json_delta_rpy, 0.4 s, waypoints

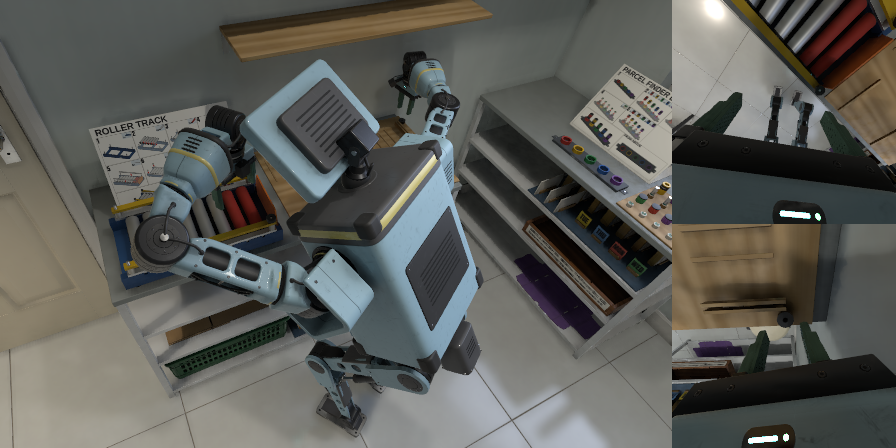R 356 -801 845, 0 0 -100, 94 -34 0, 44. L 413 129 1066, 0 0 -100, 0 -100 0, 110. Base. Camera -198 697 1880, 32 -58 -75, -83 -55 7

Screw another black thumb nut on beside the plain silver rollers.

{"right": {"position": {"x": 1.2, "y": -3.5, "z": -55.7}, "rotation": {"roll": -0.1, "pitch": 0.0, "yaw": 0.0}}, "left": {"position": {"x": 0.0, "y": -0.1, "z": 0.0}}, "base": {"forward": 0.0, "left": 0.1, "turn_left": 0.0}}
